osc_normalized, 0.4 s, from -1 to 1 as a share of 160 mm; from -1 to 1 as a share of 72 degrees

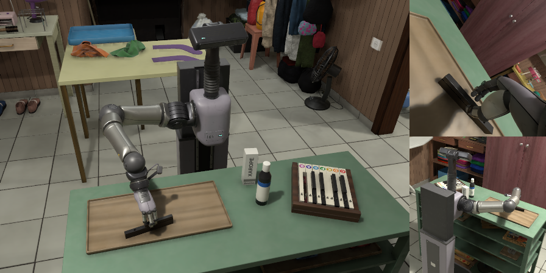R 520 -325 49, 0 0 -100, 98 20 0, 18, tips 13 24 105, 20 55 105, 5 54 105, -8 34 56. Base. Camera 1377 -358 945, -81 20 -55, 23 97 2

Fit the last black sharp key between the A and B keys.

[0.000, 0.004, -0.015, 0.001, 0.000, 0.006, 0.57, 0.000, 0.000, 0.000, 0.000, 0.000, 0.000, 0.000, 0.000, 0.000, 0.000, 0.000, 0.000, 0.000, 0.000, 0.000]
